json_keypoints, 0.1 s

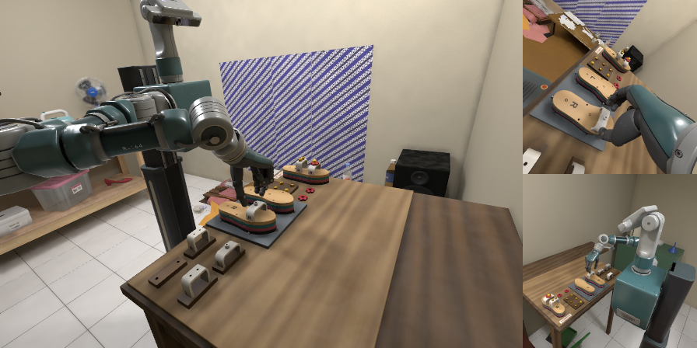R 420 -195 112, 1 0 -100, 13 99 0, 45, tips 15 19 124, 24 82 126, 6 77 126, -10 40 66, -22 39 60. Base. Camera 698 -645 390, -44 81 -39, 89 45 -9
{"arm": {"points": [417.9, -194.3, 232.1, 415.4, -227.1, 112.2, 423.6, -162.2, 112.1], "thumb": [14.8, 19.1, 124.4], "index": [23.8, 82.5, 126.1], "middle": [6.3, 76.6, 125.7], "ring": [-9.9, 40.1, 66.4], "little": [-21.6, 38.9, 59.9]}, "base": [0.0, 0.0, 0.000]}

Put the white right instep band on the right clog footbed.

{"arm": {"points": [390.5, -225.4, 237.6, 387.3, -264.9, 117.6, 397.2, -186.5, 117.5], "thumb": [15.3, 9.8, 124.3], "index": [23.3, 83.5, 125.9], "middle": [6.3, 83.6, 124.9], "ring": [-9.9, 40.8, 65.9], "little": [-21.2, 38.3, 59.8]}, "base": [-0.1, 0.0, -0.001]}
